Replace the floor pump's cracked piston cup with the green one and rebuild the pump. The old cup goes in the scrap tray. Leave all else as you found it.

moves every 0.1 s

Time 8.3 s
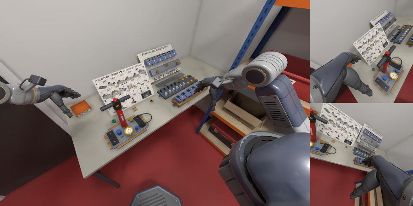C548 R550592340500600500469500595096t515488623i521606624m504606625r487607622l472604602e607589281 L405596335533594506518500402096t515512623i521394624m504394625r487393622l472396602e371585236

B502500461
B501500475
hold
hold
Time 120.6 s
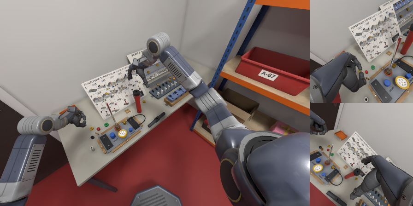C548 R473594373500600500418500557096t515487623i524606624m506607625r490540566l479539560e551587329 L400637336531594515545500411000t517465603i519446604m507455562r490458556l478459551e394619232

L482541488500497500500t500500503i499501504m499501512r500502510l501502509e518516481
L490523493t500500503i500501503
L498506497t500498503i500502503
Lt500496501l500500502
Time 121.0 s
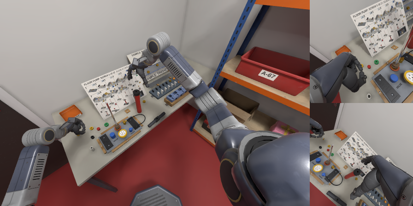C548 R473594374500600500418500557096t515487623i524606624m506607625r490540566l479539560e551586329 L395648333531594516547500412000t518464606i519447608m506457573r490460565l479461559e399623226

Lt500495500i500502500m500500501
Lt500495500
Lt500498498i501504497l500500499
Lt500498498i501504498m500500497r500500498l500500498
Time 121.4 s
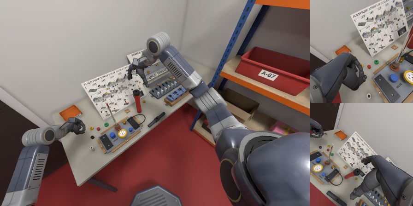C548 R473594374500600500418500558096t515487623i524606624m506607625r490540566l479539560e551586329 L395648333530594516547500412000t518459607i519448609m506457574r490460566l479461560e399623226

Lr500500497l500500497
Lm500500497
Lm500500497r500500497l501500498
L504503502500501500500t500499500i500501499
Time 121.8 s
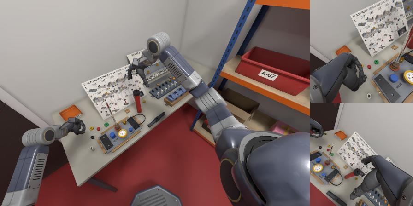C548 R473594374500600500418500557096t515487623i524606624m506607625r490540566l479539560e551586329 L395648333530594516547500412000t518460606i520449608m506457571r490460563l478461557e399623226

L511510508500502500500t500507501i499492500m500500501r500500501l501500500
L519518515500504500500t499515501i498481500l500500502
L526526521500505500500t499518500i497478500m500499503l500501502
L531530525501506500500t499513500m500500502r500500502l500500502
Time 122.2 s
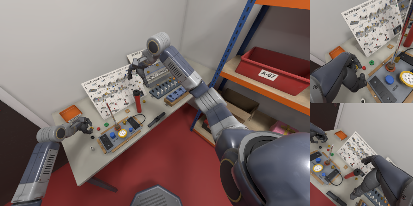C548 R473594374500600500418500558096t515487623i524606624m506607625r490540566l479539560e551586329 L403656339532594514542499409013t517473607i518433608m506456572r490460564l479461558e400624231

L534530525501507501500t500507500m500500503r500500502l500500502
L534527522501506501500t500503500r500500502e503498522
L534523519e505499520
L530517514
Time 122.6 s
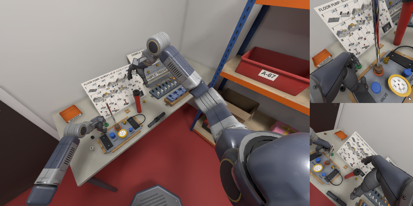C548 R473594373500600500418500558096t515487623i524606624m506607625r490540566l479539560e551586328 L417668349532594512535500406024t517480607i517426608m506456574r490460566l478461560e402624240

L523511509
L515506505
hold
hold
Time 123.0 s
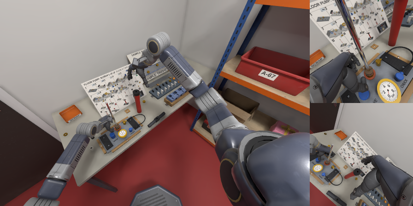C548 R473594373500600500418500558096t515487623i524606624m506607625r490540566l479539560e551586328 L424672352532594512535500406024t517480607i517426608m506456575r490460566l478461560e405625243

hold
hold
L507502501
L513504503
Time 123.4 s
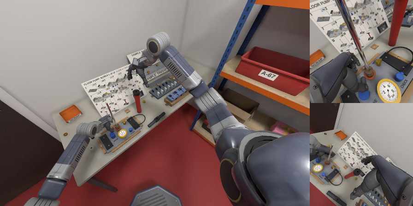C548 R473594373500600500418500557096t515487623i524606624m506607625r490540566l479539560e551586329 L424672353532594512535500406024t517480607i517426608m506456575r490460566l478461560e405625244

L513505504
L510505503
L506506502
L504505500
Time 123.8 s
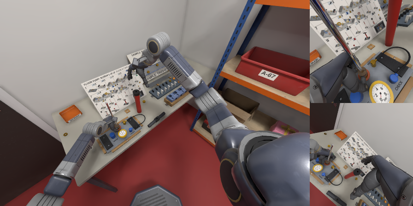C548 R473594373500600500418500558096t515487623i524606624m506607625r490540566l479539560e551586328 L430675354532594512535500406024t517480607i517426608m506456575r490460566l478461560e407625246

L502503499
hold
hold
hold
Rt500509502i500487502m500491500 Lt500494500i500505500
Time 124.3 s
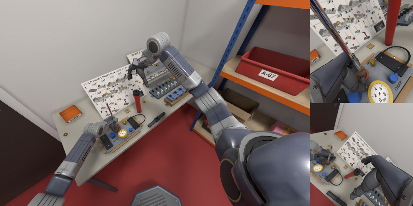C548 R473594373500600500418500557096t515487623i524606624m506606625r490540566l479539560e551586329 L430676355532594512535500406024t517480607i517426608m506456575r490460566l478461560e408625246

Rt500513502i500484502m500488500
Rt500513501i500486501m500489500 Li501505500
Rt500510500i500490500m500488500 Li501505500
Ri500491500m500488500 Li501505500
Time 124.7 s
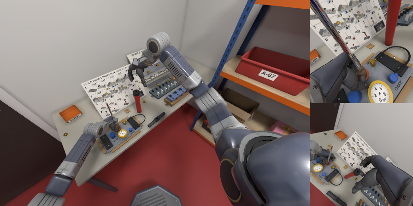C548 R473594373500600500418500557071t515503627i524587626m506591626r490540566l479539560e551586329 L430676355532594512535500406016t517475607i517432608m506456575r490460566l478461560e408625246

Ri500490500m500488500 Lt500503499i500501499
Rt500502498i500490500m500488500 Lt500499498i500503498m500500498r500500499l501500499
Rt500509500i500494500m500489500 Lt501496498i501504497m500500497r500500497l501500497
Rt500511500i500494500m500495500 Lt501494498i501505498m500500497
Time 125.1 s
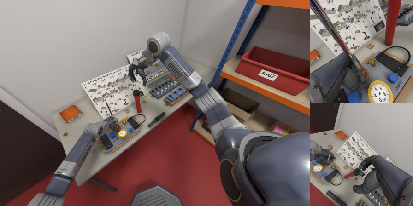C548 R473594373500600500418500557053t515509625i524577626m506576626r490540566l479539560e551586329 L430676355532594512535500406015t517475606i518433607m506456572r490460564l479461558e408625246

Rt500511500m500496500 Lt501493498i501507498m500500497r500500497
Rt500500499m500499500 Lm500500497r500500497l501500497
Rt500503499i500496499m500496499l500500499 Li501508498m500500497
Rt500502500i500500499m500499500 Lt500493498m500500497r500500497
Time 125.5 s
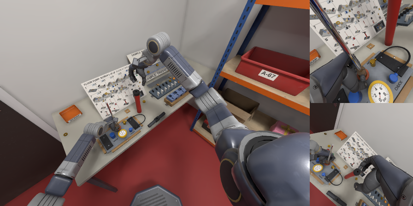C548 R473594373500600500418500557043t515515624i524572625m506573625r490540566l478539560e551586329 L430676355532594512535500406014t517474606i517433608m506456569r490460561l479461555e408625246

Rt500505500 Lm500500497r500499497l500500498
Rt500502500i500501500m501500500l501500500 Li501508497m500500497l500500498
Rt500506499i500497500m500497499r500500499l501500499 Lm500500497r500499497
R502501493t500502500i500500501m500499500r501500500l501500500 L500496499m500500497l500499498
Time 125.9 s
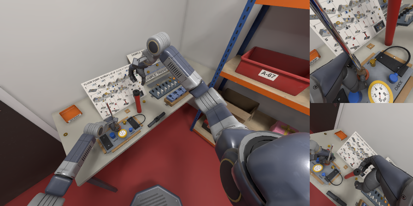C548 R473594373500600500418500557037t515520624i524572625m506572625r490540565l479539559e551586328 L430676354532594512535500406014t517474607i517433608m506456565r490459558l479461553e408625246

R505503484t500507500i500498500m500497500r500500499l500500499 L499490498
R509506473t500499501i500502500m500502501r500500501l500500501 L499479498m500499498r500499499
R513508462m500502500 L500464498499500500500e489492505
R514509459 L500453499r499498499l500499500e486488509
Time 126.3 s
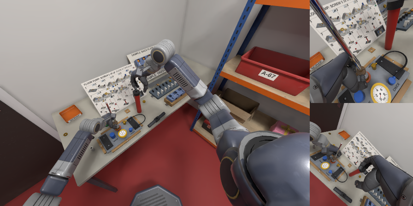C548 R477597360500600501418500558038t515521625i524573625m506573625r490540566l479539560e556593325 L430664354532594512535500406015t517474607i517433608m506455563r490459557l479460551e405624246

R513509463 L501448499e486487511
R510508470 L501447499e486486513
R507505478 L500447500e486483515
R504503486 L500446500e486481517
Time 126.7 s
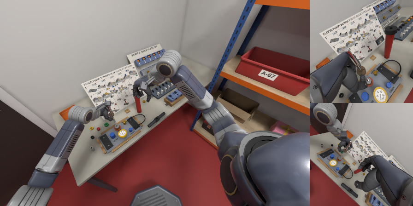C548 R481601349500600501418500558039t515520625i524574625m506573625r490540566l479539560e560599321 L429641354532594512535500406015t517474607i517433608m506455563r490457556l478459551e399618251

L501446500e486479519
R501500498 L501446499e487477520
L500446499e488474521
L498447499e488473519
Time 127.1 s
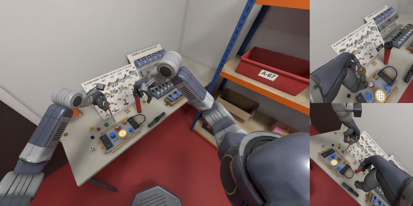C548 R482601348500600500418500558039t515520625i524574625m506573625r490540566l479539560e561600320 L430617354532594512535500406015t517474607i517433608m506455563r490457556l478459551e394608259

L493449497e488474516
L480464492e487483503
L464487486e487497485
L454504483500498500500e489508474
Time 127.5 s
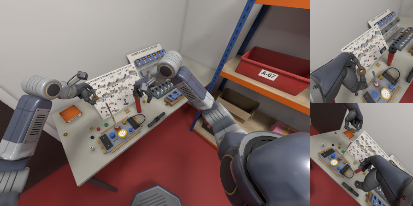C548 R482601348500600500418500558039t515520625i524574625m506573625r490540566l479539560e561600320 L418606350532594512536500407015t517474607i517433608m506455563r490457556l478459551e388601260

L455514483500496500500e493513472
L459519484500492500500e498515473
L462522485500487500500e502517474
L463525485500484500500e505518475
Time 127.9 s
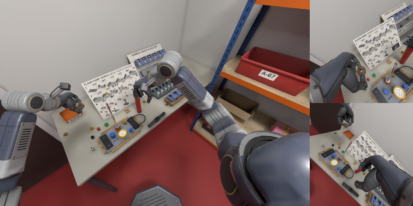C548 R482601348500600500418500557039t515520625i524574625m506573625r490540566l479539560e561599320 L400615344530594517549500413015t517474607i517433608m506455563r490457556l478459551e387608248

L461528484500483500500e507518476
L460529484500483501500e509517477
L460529484500484501500e510516479
L460529484500484500500e511514482
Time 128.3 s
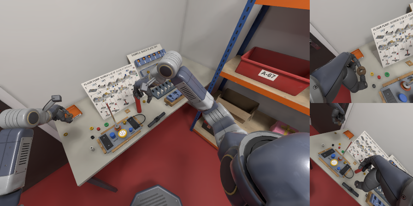C548 R482601348500600500418500557039t515520625i524574625m506573625r490540566l479539560e561600320 L382628338525594524569500428015t517474607i517433608m506455563r490457556l478459551e391615237

L460530484500483500500e511513484
L461528484500484501500
L464526485500486501500
L471521488500488500500
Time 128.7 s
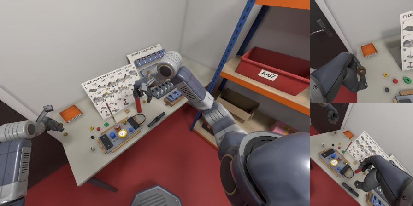C548 R482601348500600500418500557039t515520625i524574625m506573625r490540566l479539560e561600320 L365640331519594529584500445015t517474607i517433608m506455563r490457556l478459551e396621231

L479515491500491500500
L489508495500495501500
L496503498500498501500
hold
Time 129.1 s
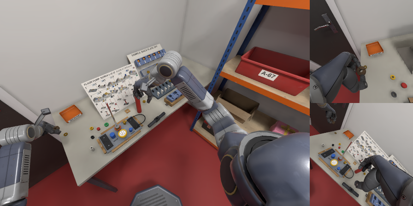C548 R482601348500600500418500557039t515520625i524574625m506573625r490540566l479539560e561600320 L360643330517594530587500451015t517474607i517433608m506455563r490457556l478459551e397622230

L501499499
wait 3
B506501500
B517502500
B529502500
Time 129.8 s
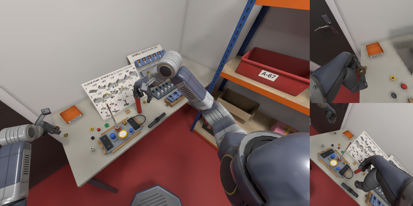C548 R481600349500600501418500557039t515520625i524574625m506573625r490540566l479539560e560600322 L360643331516594530587500451015t517474607i517433608m506455563r490457556l478459551e396622232

B538503500
B545504500
B548504499
B548504499
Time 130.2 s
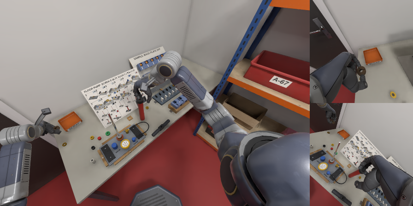C548 R481601349500600500418500558039t515520625i524574625m506573625r490540566l479539560e561600320 L360644330517594529587500451015t517474607i517433608m506455563r490457556l478459551e397622230

B545504500
B539504500
B531503500
B521502500
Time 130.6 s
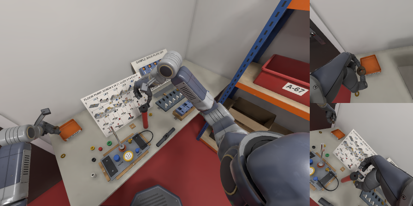C548 R482601348500600500418500558039t515520625i524574625m506573625r490540566l479539560e561599319 L360644329517594529587500451015t517474607i517433608m506455563r490457556l478459551e398622229

hold
hold
hold
hold
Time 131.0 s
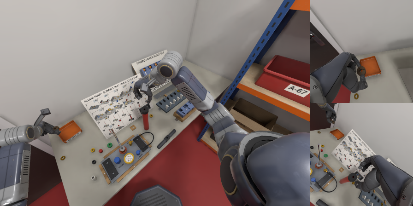C548 R482600348500600500418500557039t515520625i524574625m506573625r490540566l479539560e561600321 L360643329517594530587500451015t517474607i517433608m506455563r490457556l478459551e397622230

hold
hold
hold
hold
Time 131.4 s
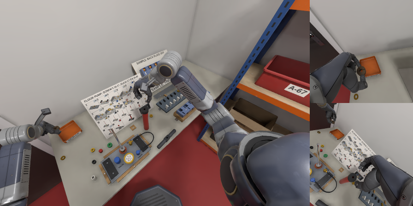C548 R482601348500600500418500557039t515520625i524574625m506573625r490540566l479539560e561600320 L360644330517594529587500451015t517474607i517433608m506455563r490457556l478459551e397622230

hold
hold
L496508509
L491517520
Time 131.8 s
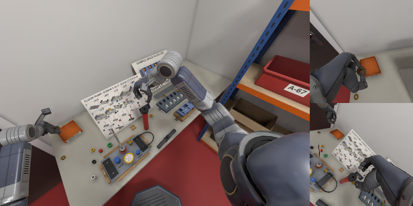C548 R482601349500600500418500558039t515520625i524574625m506573625r490540566l479539560e561600321 L359645332517594530587500451015t517474607i517433608m506455563r490457556l478459551e397622232

L487525529
L484530534
L484534536i502509496l500499499
L485536533
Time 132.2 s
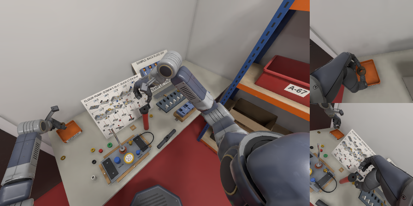C548 R482601348500600500418500557039t515520625i524574625m506573625r490540566l479539560e561600320 L353656344517594529587499451015t517474607i517433608m506455563r490457556l478459551e394617243

L489538525
L493538516e502490525
L497531507e503494517
L499521501e504497511
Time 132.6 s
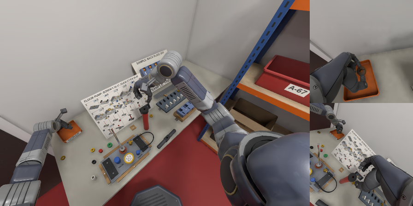C548 R482601348500600500418500558039t515520625i524574625m506573625r490540566l479539560e561599320 L349673353517594529587499451015t517474607i518434608m506455563r490457556l478458551e394612253

L500511499
hold
hold
hold
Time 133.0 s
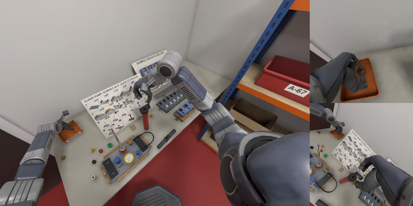C548 R482601348500600500418500558039t515520625i524574625m506573625r490540566l479539560e561600320 L349677354517594530587500451015t517474607i518434608m506455563r490457556l478458551e395612255

L503506497
L506513496
L505515497
L502513498
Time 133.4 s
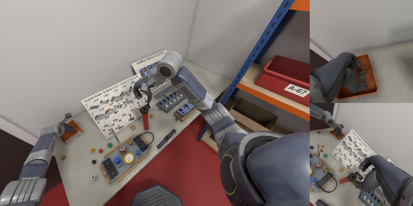C548 R482601348500600500418500557039t515520625i524574625m506573625r490540566l479539560e561600320 L350683353517594530587500451015t517474607i518434608m506455563r490457556l478458551e396613255

L501511499
L500507499
L501503499
hold
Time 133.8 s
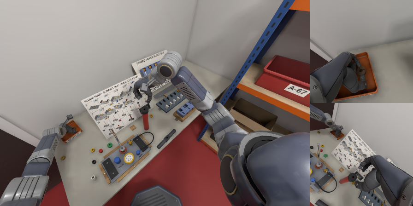C548 R482601348500600500418500558039t515520625i524574625m506573625r490540566l479539560e561600320 L350686353517594530587500451015t517474607i518434608m506455563r490457556l478458551e397613257

hold
hold
R497500509 Lt500497499i500505498
R493500520 L501498499t500500499i500501500
R490501531 L501497499t500502500i500499500
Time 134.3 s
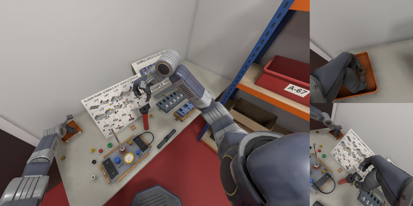C548 R480601353500600500418500557039t515520625i524574625m506573625r490540566l479539560e559598322 L350686353517594530587500451015t517474607i517433608m506455563r490457556l478458551e397613257

R488501538 L501495499t499503500i500497500
R488500538 L501486499t499504501i500496500
R489500533 L502476498t499506501i499494499m500501503r500501502l500501501
R492500524 L507466496500501500500t500503500m500501507r501503503l501503503
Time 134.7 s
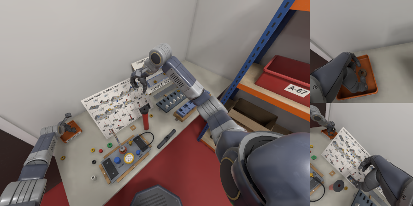C548 R475602369501600499418501557039t515520625i524574625m506573625r490540566l479539560e553593325 L350680353517594530587500451022t516479607i517429608m506456563r490457556l478458551e396614254

R495500516 L514462493500503500500m500501509r500502506l500502504
L517469493500509500500r500501504l501502506e494503483
R501499501e501497501 L518481493500515500500m500500505r500500503e493500486
R501499500 L520486492500518500500r500500502l501500504
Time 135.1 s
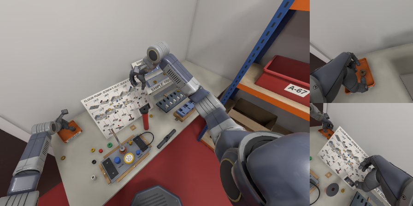C548 R473602373500600500418500557039t515520625i524574625m506573625r490540566l479539560e552591327 L357667350520594528581501441024t516480607i517426607m506457572r490460562l478461557e394616246

L524486490500518499500r500500502
L527486490500518499500r500500502
L527485490500518500500r500500502l500500501
L527485490500518500500r500500502
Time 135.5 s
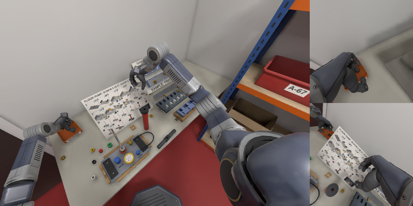C548 R473602374500600500418500557039t515520625i524574625m506573625r490540566l479539560e552591327 L368661346526594521562501421024t516480607i517426607m506457574r490460564l479461559e394618239

L527486489500518500500r500500502
L527486489500518499500
L527485490500518499500e495497495
L527485490500517500500e494496496
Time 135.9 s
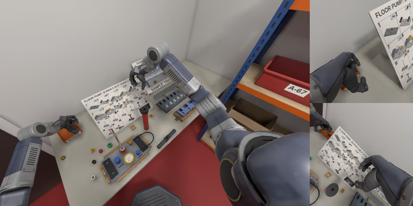C548 R473602374500600500418500557039t515520625i524574625m506573625r490540566l479539560e552591327 L378656342531594515541500409024t516480607i517426607m506457574r490460566l478461559e394618235

L526486490500517500500
L525487491500516499500
L522488492499514499500
L516491494499511500500
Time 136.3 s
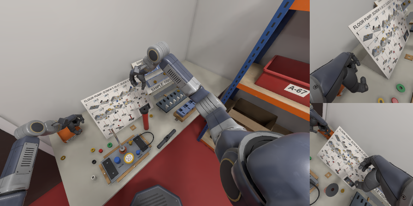C548 R473602374500600500418500558039t515520625i524574625m506573625r490540566l479539560e552591327 L389650338533594507518501402024t516480607i517426607m506457574r490460566l478461559e392617234

L511494495500507500500
L506496497
L502498498500501500500
L501499499
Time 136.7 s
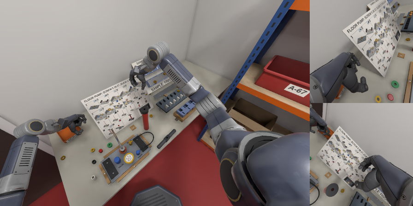C548 R473602374500600500418500558039t515520625i524574625m506573625r490540566l479539560e552591327 L393648336534594503508500400024t516480607i517426607m506457574r490460566l478461559e392617234

hold
hold
hold
B496500500
B485499500
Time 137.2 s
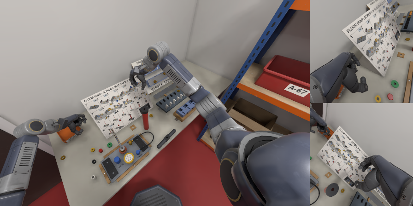C548 R473602373500600500418500557039t515520625i524574625m506573625r490540566l479539560e552591326 L393649336534594503508500400024t516480607i517426607m506457574r490460566l478461559e392617234

B471497500
B457496500
B448495500
B444494500
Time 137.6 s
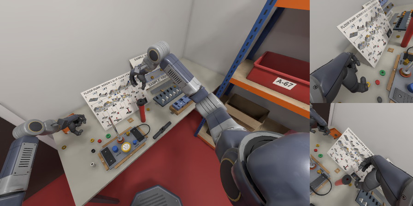C548 R473601373500600500418500557039t515520625i524574625m506573625r490540566l479539560e551591329 L393648335534594503508500400024t516480607i517426607m506457574r490460566l478461559e391617236

B445494501
B452496501
B463497500
B476498500
